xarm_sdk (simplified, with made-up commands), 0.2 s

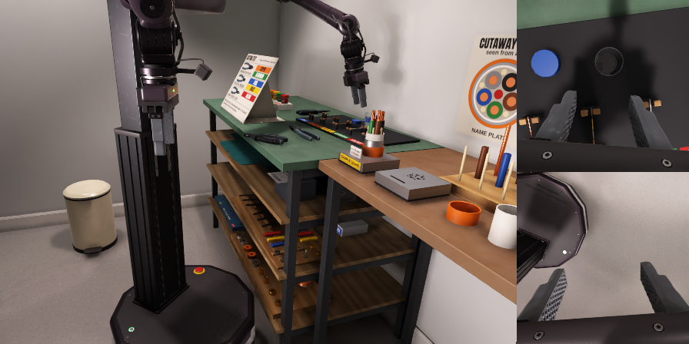R 230 -283 983, 0 0 -100, 50 -87 0, 75. L 422 590 963, 22 17 -96, 62 -78 0, 53. Base. Camera 731 -816 1187, -44 83 -35, 88 48 2
right.set_servo_cartesian([229.5, -283.5, 982.5, 179.9, -0.2, 29.9])
right.set_gripper_position(578)
left.set_servo_cartesian([421.8, 589.8, 962.8, -179.9, -16.1, 38.5])
left.set_gripper_position(406)
base.move(0.0, 0.0, 0.0)

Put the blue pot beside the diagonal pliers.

right.set_servo_cartesian([229.2, -283.3, 982.7, 179.9, -0.2, 29.9])
left.set_servo_cartesian([429.3, 585.5, 962.5, -179.8, -17.8, 46.5])
base.move(0.1, -0.1, 0.0)
